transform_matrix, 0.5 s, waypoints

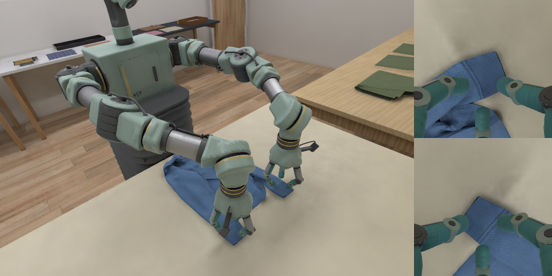R 660 -111 45, 0 0 -100, -100 0 0, 36, tips 0 -26 147, 23 13 147, -22 13 147. L 661 113 45, -1 0 -100, 100 0 -1, 35, tips 0 26 146, 22 -13 147, -22 -13 147. Base. Camera 899 -369 601, -62 51 -59, 68 73 -8
right matrix: 0.002 -1.000 -0.003 0.660 -1.000 -0.002 -0.003 -0.111 0.003 0.003 -1.000 0.045; gripper: 0.036; thumb: 0.000 -0.026 0.147; index: 0.023 0.013 0.147; middle: -0.022 0.013 0.147
left matrix: 0.003 1.000 -0.006 0.661 1.000 -0.003 -0.001 0.113 -0.001 -0.006 -1.000 0.045; gripper: 0.035; thumb: 0.000 0.026 0.146; index: 0.022 -0.013 0.147; middle: -0.022 -0.013 0.147
base: 0.000 0.000 0.000

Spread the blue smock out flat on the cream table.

right matrix: 0.000 -1.000 -0.001 0.659 -1.000 0.000 -0.002 -0.105 0.002 0.001 -1.000 0.015
left matrix: 0.002 1.000 -0.004 0.656 1.000 -0.002 -0.001 0.118 -0.001 -0.004 -1.000 0.014; index: 0.022 -0.012 0.147
